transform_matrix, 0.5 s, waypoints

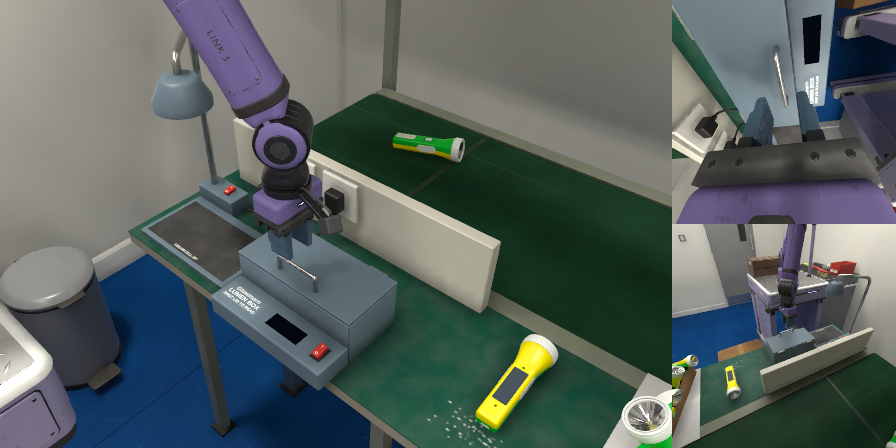R 709 -320 922, 0 0 -100, -100 -2 0, 32. Camera 230 -844 1529, 58 52 -63, 67 -75 -1
matrix: 0.017 -1.000 0.002 0.709 -1.000 -0.017 -0.004 -0.320 0.004 -0.002 -1.000 0.922; gripper: 0.032

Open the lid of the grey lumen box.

matrix: 0.022 -1.000 0.004 0.710 -1.000 -0.022 -0.005 -0.324 0.006 -0.004 -1.000 0.921
